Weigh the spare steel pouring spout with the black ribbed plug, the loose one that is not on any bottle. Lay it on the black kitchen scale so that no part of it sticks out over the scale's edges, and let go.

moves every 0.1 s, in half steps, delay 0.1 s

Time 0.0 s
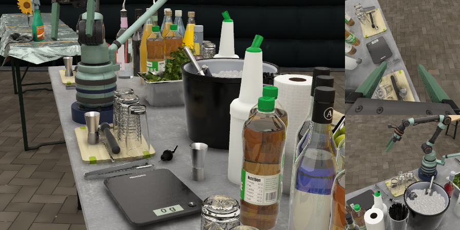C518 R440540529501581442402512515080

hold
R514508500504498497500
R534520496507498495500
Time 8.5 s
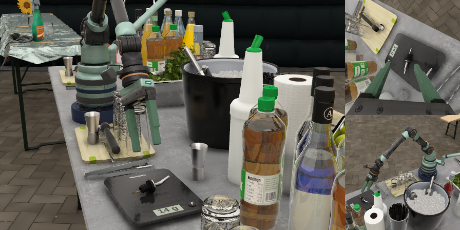C518 R488592480519583447434551555060

hold
hold
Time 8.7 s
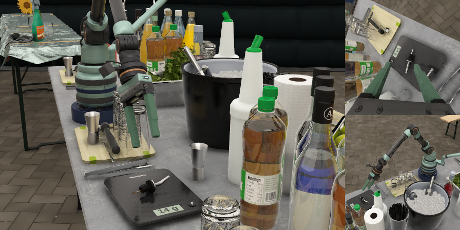C518 R488590481521578442435556551060

hold
hold
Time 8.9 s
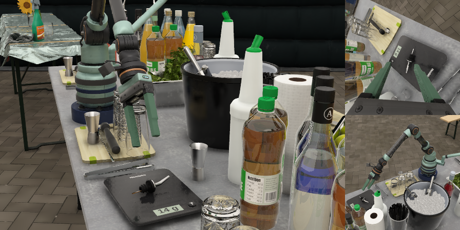C518 R488590481521578441435556551060

hold
hold
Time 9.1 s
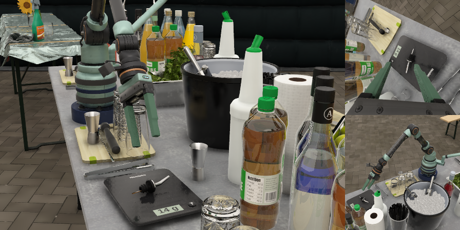C518 R488590481521578442435556551060

hold
hold
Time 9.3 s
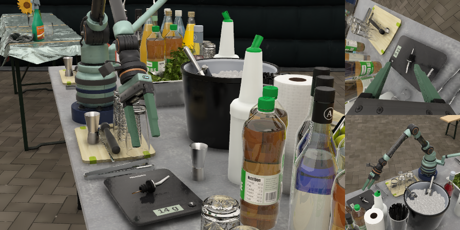C518 R488590481521578442435556551060

hold
hold
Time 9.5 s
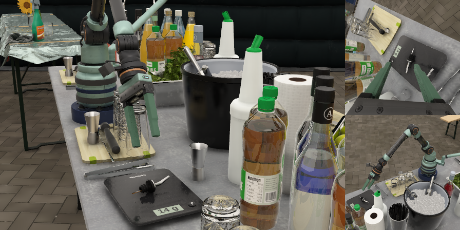C518 R488590481521578442435556551060

done
